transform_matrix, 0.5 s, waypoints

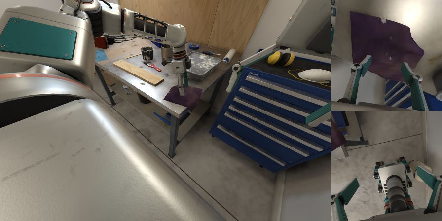R 418 6 1143, 0 0 -100, 0 -100 0, 144. L 611 331 924, 8 -25 -97, 96 29 0, 80. Camera 131 53 1321, 51 45 -74, 67 -75 0
right matrix: 1.000 0.000 -0.001 0.418 0.000 -1.000 0.001 0.006 -0.001 -0.001 -1.000 1.143; gripper: 0.144
left matrix: -0.280 0.957 0.075 0.611 0.925 0.290 -0.245 0.331 -0.257 0.001 -0.966 0.924; gripper: 0.080

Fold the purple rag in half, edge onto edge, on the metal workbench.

right matrix: 1.000 0.000 -0.001 0.419 0.000 -1.000 0.001 0.006 -0.001 -0.001 -1.000 1.143
left matrix: -0.282 0.957 0.074 0.612 0.923 0.292 -0.251 0.364 -0.262 -0.003 -0.965 0.897
